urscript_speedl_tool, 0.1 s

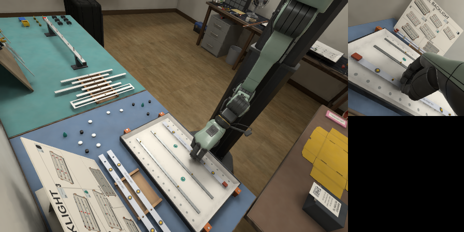R 265 635 413, -4 100 -4, -76 -5 -65, 0, tips 20 50 146, 30 67 148, 8 70 149, -13 51 68. Base. Camera 1469, 17 70 69, 97 -23 0

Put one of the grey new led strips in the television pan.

speedl(in_tool([0.000, 0.000, 0.000, 0.00, 0.00, 0.00]), a=5)
rq_move(255)
set_thumb([-0.004, -0.057, 0.022])
set_index([0.011, 0.027, 0.012])
set_middle([0.002, 0.025, 0.015])
set_ring([0.000, -0.021, 0.048])
set_base([0.000, 0.000, 0.00])
